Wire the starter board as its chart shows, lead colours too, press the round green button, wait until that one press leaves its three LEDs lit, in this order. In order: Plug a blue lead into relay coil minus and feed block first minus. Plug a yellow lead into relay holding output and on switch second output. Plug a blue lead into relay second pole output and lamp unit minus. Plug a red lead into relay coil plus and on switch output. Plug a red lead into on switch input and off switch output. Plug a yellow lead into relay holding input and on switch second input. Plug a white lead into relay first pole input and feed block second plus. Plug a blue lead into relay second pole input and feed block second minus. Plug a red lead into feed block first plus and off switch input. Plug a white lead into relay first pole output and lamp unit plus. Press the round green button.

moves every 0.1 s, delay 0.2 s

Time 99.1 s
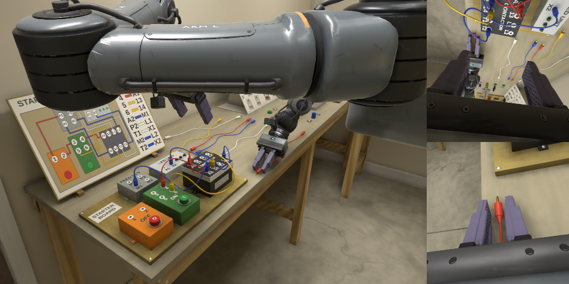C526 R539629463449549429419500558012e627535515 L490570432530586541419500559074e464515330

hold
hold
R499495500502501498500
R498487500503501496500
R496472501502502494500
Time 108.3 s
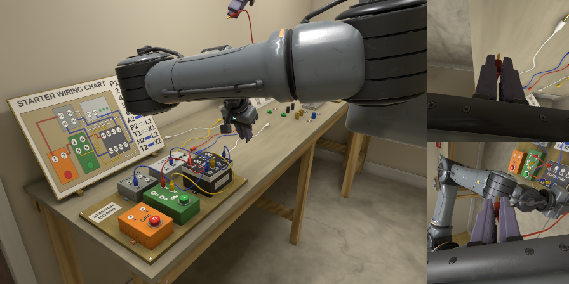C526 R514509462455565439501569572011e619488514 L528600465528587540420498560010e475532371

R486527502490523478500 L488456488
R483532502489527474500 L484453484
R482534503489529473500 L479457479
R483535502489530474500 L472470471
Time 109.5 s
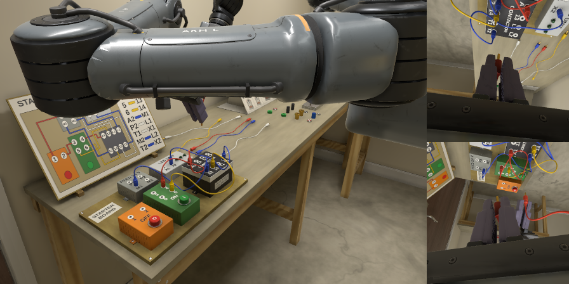C526 R492551465468585458590513459011e587498509 L489570424529587540420499559010e465516323

R494510501497511493500 L462498462
R498504501499505497500 L472499472
L482499482499499500500
L492500492
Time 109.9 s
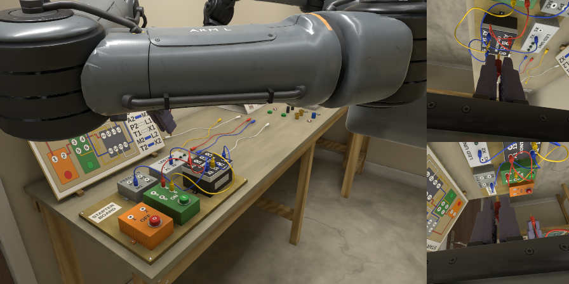C526 R489557465471587460580500440011e582500507 L473569408530586541420500559010e468514308

L498500498500500500500
hold
hold
hold
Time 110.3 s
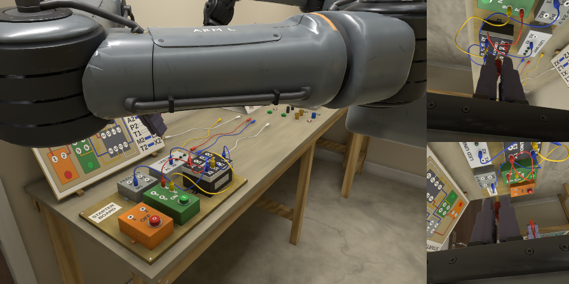C526 R489557465470587460580500440011e583500508 L471569406530587540419500559010e469513306

hold
hold
R496502493500503500500 L498501499
R492506484500508500500 L496502497
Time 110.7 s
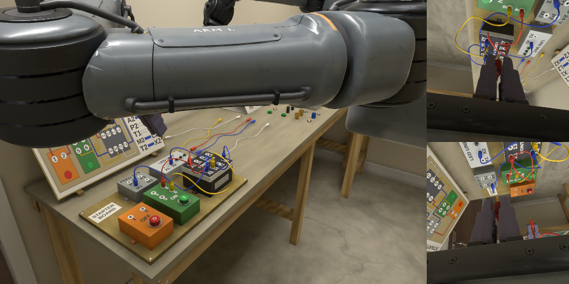C526 R489557465470587460580500440011e583500508 L471569406530587540419500559010e469513306

R485512472500513500500 L492503494
R480515462500518500500e480510490 L490504493
R477517456500522501500e474508484 L488505492500500499500
R476519453500523501500 L487506491
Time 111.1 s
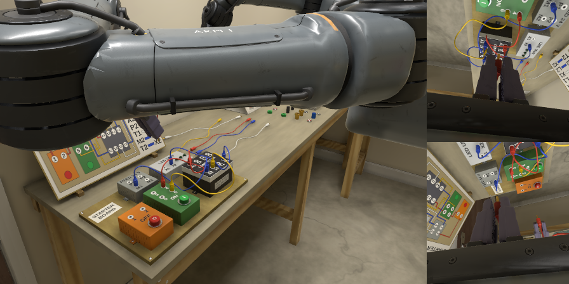C526 R484561456465587465570499429011e579503506 L468570404530587540419500559010e469514306

R476520452500523500500 L487506491
R476519453500524500500 L487506491
R478524458500523501500 L489512492
R481531463500522501500 L490521493
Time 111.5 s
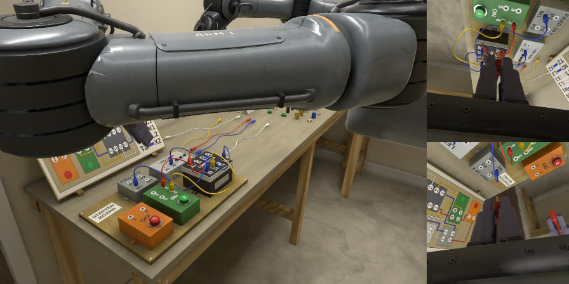C526 R472570432454587482537500407011e561508492 L462573400531586540419501559010e470515304

R485539471500521500500e472518463 L493534495500500499500
R489547478500519500500e478521467 L494544497
R493551484500517501500 L496549498e502515501
R495550488500514500500 L498550497e500515503
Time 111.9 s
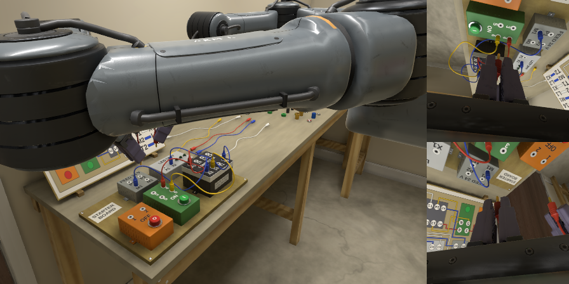C526 R465587419450587497506500400011e548516476 L458587397531586540419502559010e470519304

R496542492500510500500 L497542498e500513504
R498536496500506500500 L499536499e500514505
R499525499 L500524500e500510504
R500515501 L499514500e501505501
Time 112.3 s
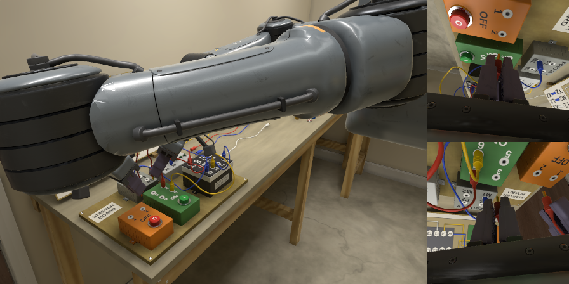C526 R464606414450586505490500401011e545527466 L458606396532586540419502559010e470525306

R500506501 L499506500e500502501
R500501501500500500500
R500500500
hold
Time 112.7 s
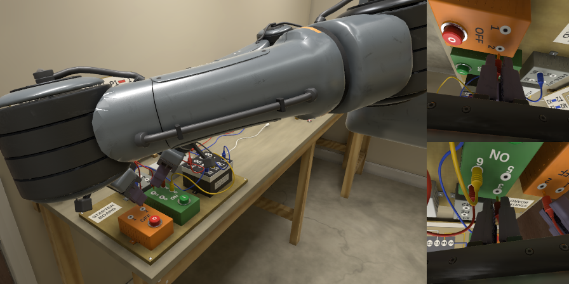C526 R464610415450586505490500401011e545529466 L457610396531586540419502559010e470527306

hold
hold
R499503500 L500502500502500500500
R498507499 L499505500503500500500
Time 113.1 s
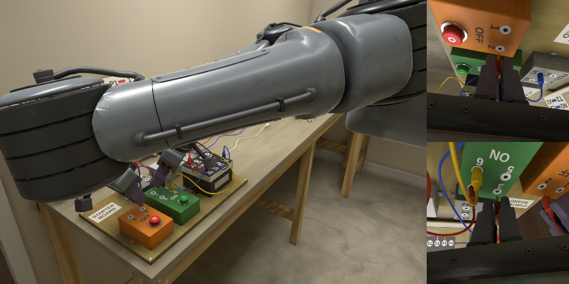C526 R464610415450586505489500401011e545529465 L457610396531586540419502559010e470527306

R499508499 L500507499
R499506500 L500506499
R500505500 L500505500
R501504500 L501504499
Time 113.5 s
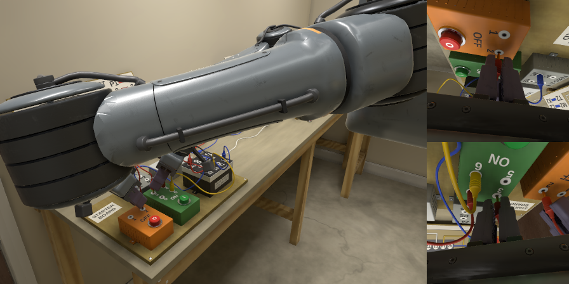C526 R463613414450586505489500401011e545530465 L457613396531585543419500559010e470528305

R501503500 L501503499
R501503500500500499500
L501502499499500500500
R501502500
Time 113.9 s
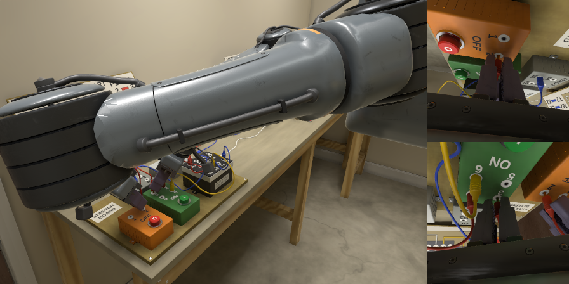C526 R463614414450586505489500401011e545531465 L457614396531585543419500559010e470529305

hold
R501505500 L501504499
R502508500500500499500 L502507499499500500500
R503510500500500498500 L502509498498500500500
R504512501500500497500 L503511496
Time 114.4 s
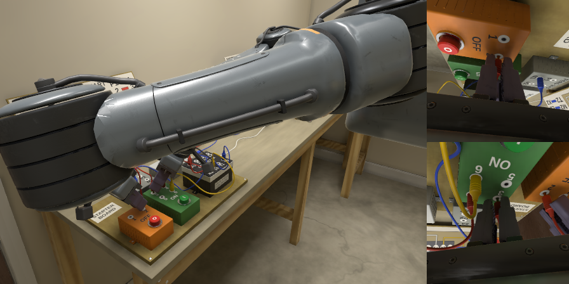C526 R463614414450586505489500401011e545532464 L457614396531585543419500559010e470529306

R505513501 L504511495497500500500
R505514501500500497500 L504510495
L505510495
R505510501 L504509495
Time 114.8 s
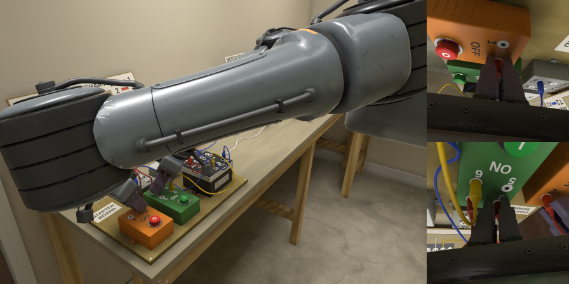C526 R463616414450587505489500401011e545533464 L457616396531585542419500559010e470529306

R503506500500500499500 L503506498499500501500
R501502500500500500500 L501502500500500501500
R500502500500500500500 L501501501500500500500
hold
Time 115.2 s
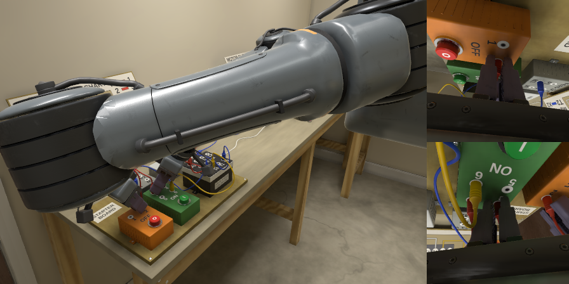C526 R463616414450586505489500401011e545533464 L457616396531585543419500559010e471530306

hold
R500500500
hold
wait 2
R500500500500500500510 L501501501500500500510
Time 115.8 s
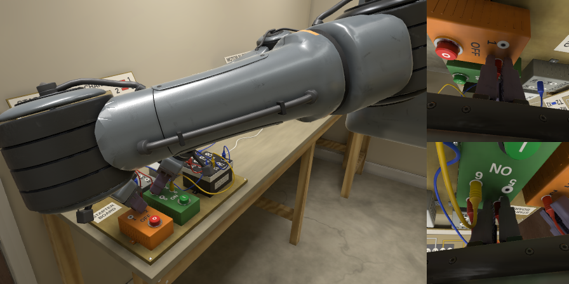C526 R463616414450587505489500401011e545533464 L457616396531585543419500559010e470530306

R500500500500500500507 L501501501500500500507
hold
hold
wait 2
L499500500
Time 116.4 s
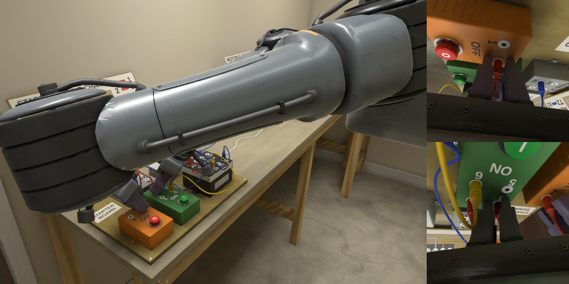C526 R463616414450586505489500401019e545533464 L458616397531585543419500559017e470530306

R501500500 L499499499
R503497500 L498495498
R506490499 L496489495
R509481500501498500505 L494481492
R511473502503494501500 L493471490
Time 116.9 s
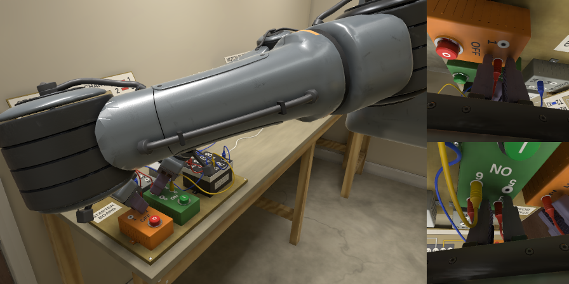C526 R464615414450587505489500401018e545532465 L457615396531585543419500559017e471529305

R510465505506487501500 L494461492
R507458510511477502500e506466522 L496452495
R505456515515469503500e509458526 L498445498
R504459520517464503500e514460528 L499442500
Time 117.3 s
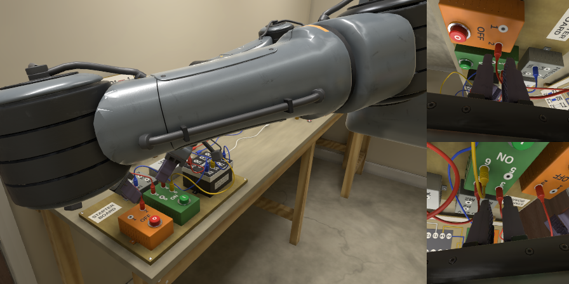C526 R468604415449586504500504400018e547526471 L454603392531585543419500559017e471524301

R505468524518463504500e520467530 L503446503500500500540
R506481530518463505500e525475532 L509456509500500500540e499482502
R507493535519463506500e530483534 L515471516500501499540e497484507
R507498538519463508500e534488534 L521486523499501499540
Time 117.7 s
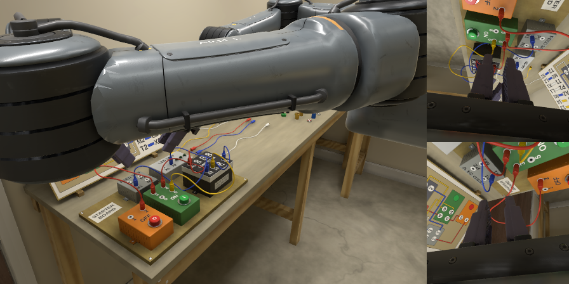C526 R470585425443582496553533422023e556507487 L455576393530585543419499559017e471514299

R507501540519463508500e535489531 L525495527499500500540
R509503540519463508500e534491527 L527500529500500500540
R508502538519463509500e531491522 L527500529500500500531
R508503538519463509500 L526500529499500500500
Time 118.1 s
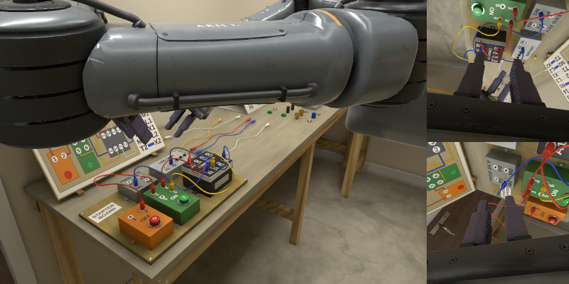C526 R474584442439578485578556474023e571502500 L464570403530585542419500559052e469512306

R508505538519463509500 L526500529
R508508537519464511500 L527500530500500501500
R508512534518465513500 L527500529
R508516533518465514500e516512510 L527500529499500500500e494498529
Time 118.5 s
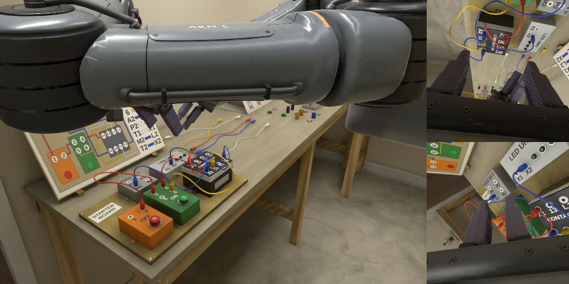C526 R477586457440576474570565528023e579500506 L475570415530586541419500559075e467513313

R507518532518465516500e515520510 L525500527
R507519531517465516500e512523508 L520500522
R508520530517465516500e507520505 L514500515
R507521529517465517500e500519501 L507500508
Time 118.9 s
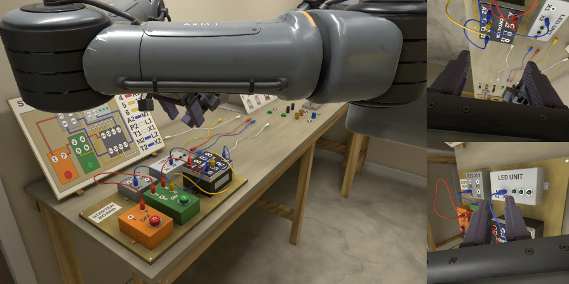C526 R481593474442571460521560577023e588507511 L487570429530587540419500559075e464513328

R506525526517465518500 L503500504
R506530520516466519500e490525496
R505533515515467520500e489532494
R504536512514469520500
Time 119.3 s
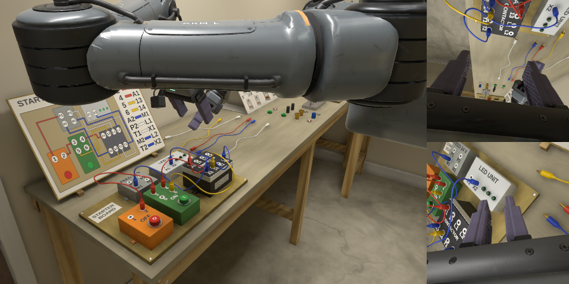C526 R484604486448568448462536585023e586516510 L491570432530587540419500559075e464513331

R503532508512473518500
R502523505508480513500
R501514504505488508500
R500506502
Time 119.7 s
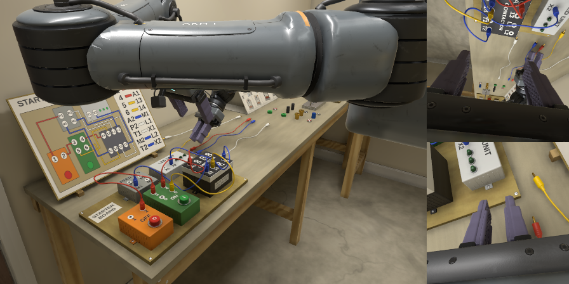C526 R485618491454565439423505563023e579528505 L491570432530587540419500559075e464513330

R500501501501499500500
R500500500
R500500500500500500500
B502498503
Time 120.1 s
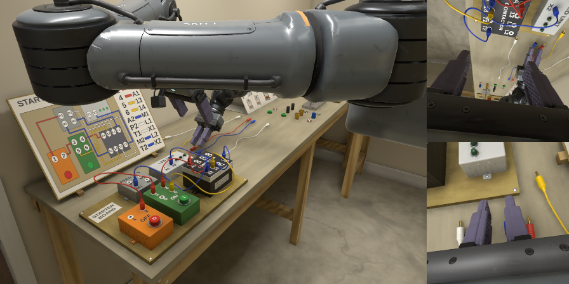C526 R486620492456565438418500557023e578529504 L491570432530587540419500559075e464513330

B509490514
B520480530
B530472543
R498498502 B534469548
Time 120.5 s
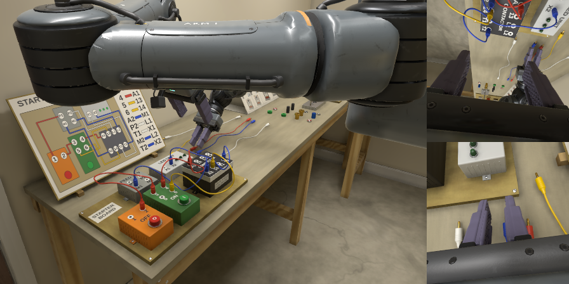C526 R484621491457564437417500556023e575529506 L490570432529587541418500558075e465513330

B530471543
B520480530
B508492513
hold
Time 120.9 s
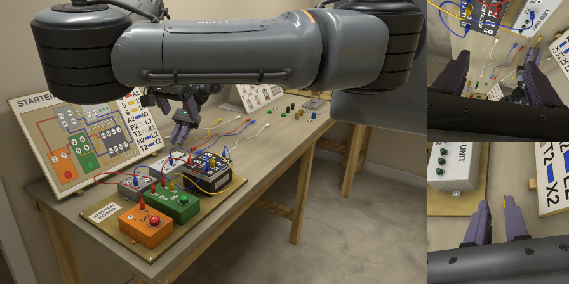C526 R463620495467565431410500543023e551529522 L478570437523586545411500545075e469513332

hold
L500500500
hold
hold
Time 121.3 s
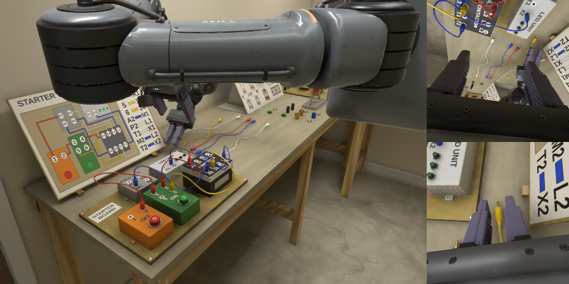C526 R462621494468565431409500542023e551529522 L478570436522587545410500544075e469513332

hold
R500503499497501501500
R500507498494501503500
R502512496491502505500
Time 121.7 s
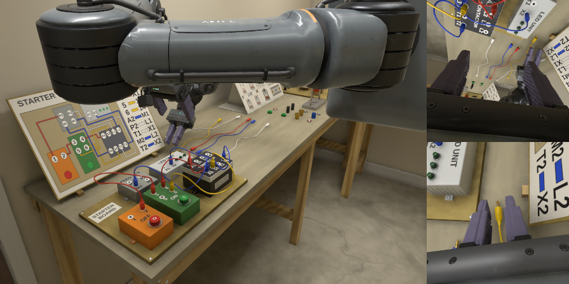C526 R462621494467563430410500543023e551530522 L477570436522586545410500544075e469513332

R502514496490503505500
R502514498492502503500
R500512499496501502500
R499509500
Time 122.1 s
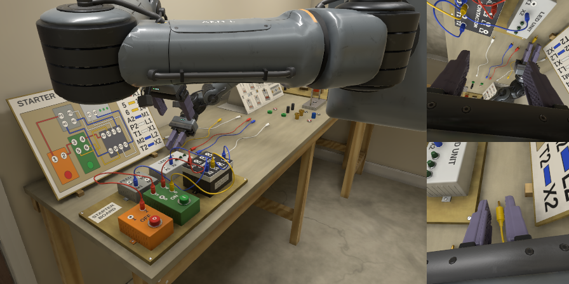C526 R463627493461551423411501545023e554542520 L478570436522587545410500544075e469513332

R500506500
R500503500
hold
R500501500500500500478
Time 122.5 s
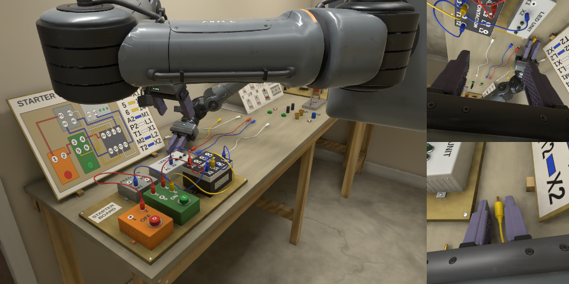C526 R463629492461550423411500545022e554545519 L477570436522587545410500544075e469513332

hold
hold
hold
hold
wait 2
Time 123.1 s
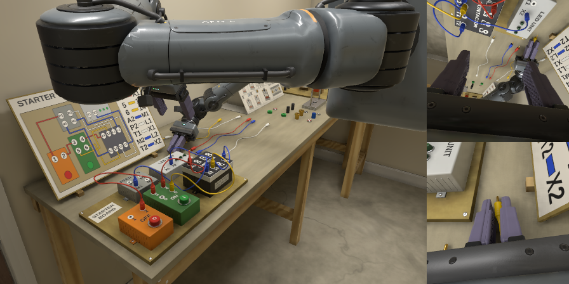C526 R463629493461550423411500545011e554546519 L477570436522586545410500544075e469513332

hold
R500495500501501499500
R501487500503501497500
R501472500503503495500
R502460499501505491500
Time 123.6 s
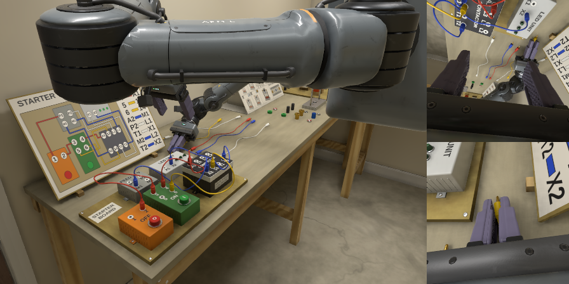C526 R463629492460551423411500546011e554544519 L477570436522587545410500544075e469513332

R504450498498508486500
R505443496495511483500
R506440495493514481500
R507440494491516479500
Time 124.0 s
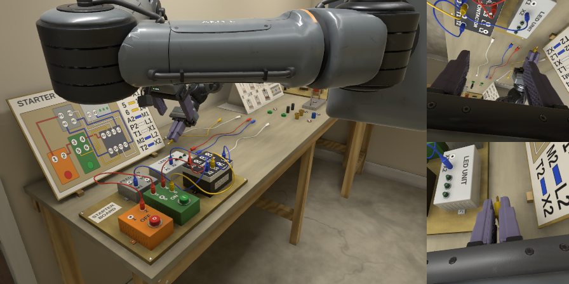C526 R464609492462558428418515555011e560522531 L477570436522586545410500544075e469513332

R507440494491517478500
R507440494492517478500
R507441494492516479500 L500500503
R507442494491516479500 L499501509
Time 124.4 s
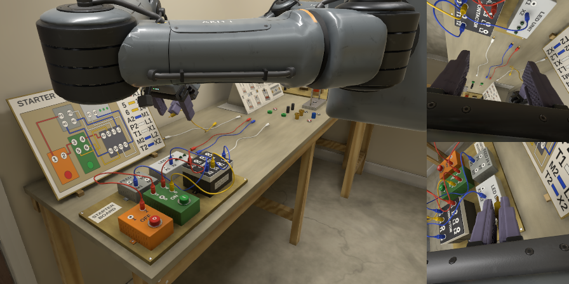C526 R467585489462560430440542568011e567510535 L477570436522586545410500544075e469513332

R506446495492514481500 L499502519
R504453496494511485500 L498503529
R503462497496508490500e505482498 L497503537
R502469498498505494500 L497504542
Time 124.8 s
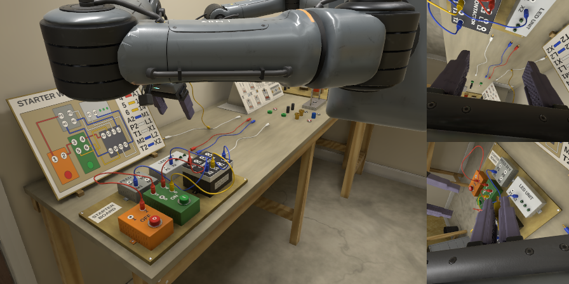C526 R470557487465563431477566572011e573497537 L477571442522586545410500544075e468514340

R501475499499502497500 L497504543
R500478500499501499500 L497505541
R500477500 L497510533
R500473500 L498516525
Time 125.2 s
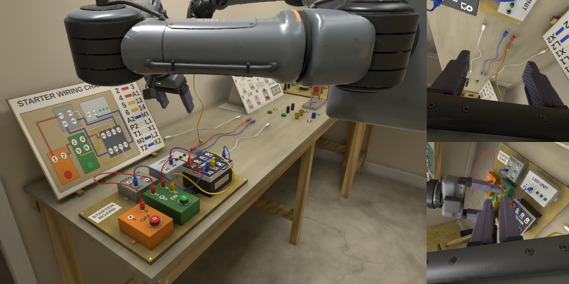C526 R471544486466564432488569571011e575492536 L475572461523586545410501544075e467514358

R499464499 L498521516
R499454500 L499524510e501508511
R500449500 L500524507
R500450500 L499522506
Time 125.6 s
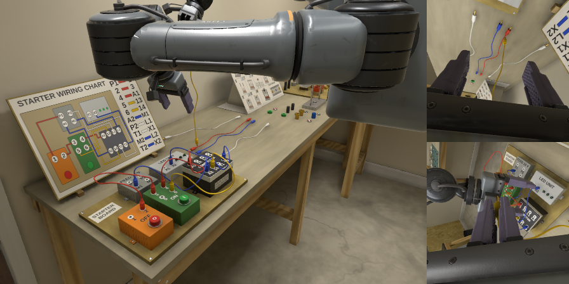C526 R471530486466564431488569571011e576485534 L475580470523587545410501544075e469517367

R500461500 L500518504
R500474499 L500511503
R500488499
L500501500
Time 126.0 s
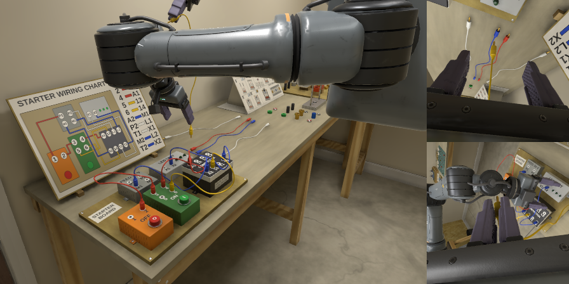C526 R471510486466564431488569571011e575477531 L474589473522587545410500544075e470521369

hold
R500500500
L500500500
hold
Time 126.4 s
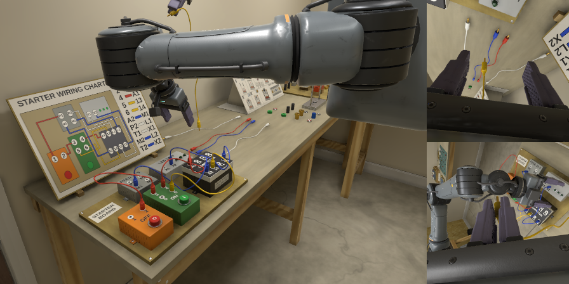C526 R471509486466564431488569571011e575477530 L474590473522587545410500544075e470521369

hold
hold
hold
hold
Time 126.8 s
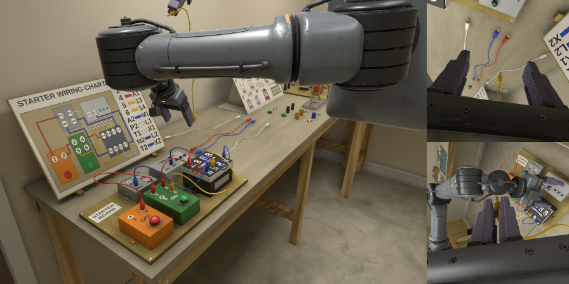C526 R471509486466564431488569571011e575477530 L474590473522586545410500544075e470521369

hold
hold
hold
hold
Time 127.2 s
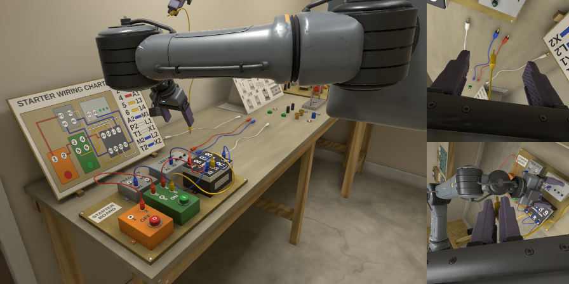C526 R471509486466564431488569571011e575477530 L474590473522587545410500544075e470521369

hold
hold
hold
hold
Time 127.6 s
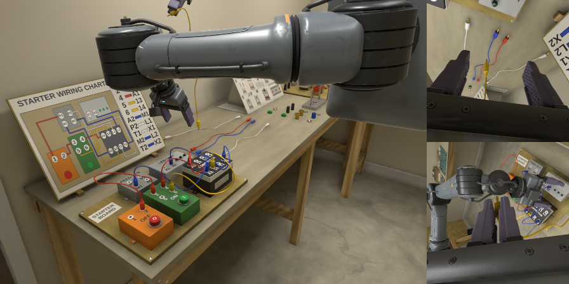C526 R471509486466564431488569571011e575477530 L474590473522587545410500544075e470521369

hold
hold
hold
hold
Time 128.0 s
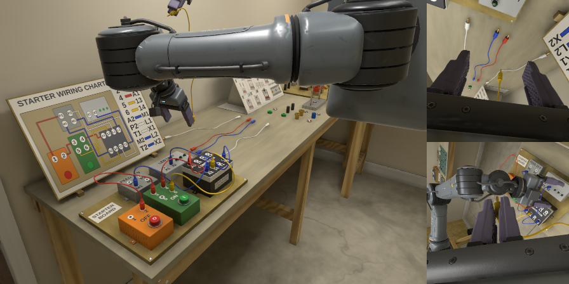C526 R471509486466564431488569571011e575477530 L474590473522587545410500544075e470521369

hold
hold
hold
hold
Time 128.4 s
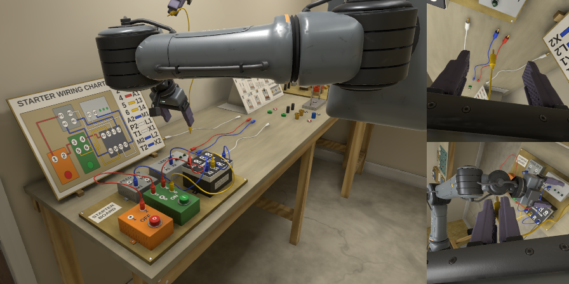C526 R471509486466564431488569571011e575477530 L474590473522587545410500544075e470521369

hold
hold
hold
hold
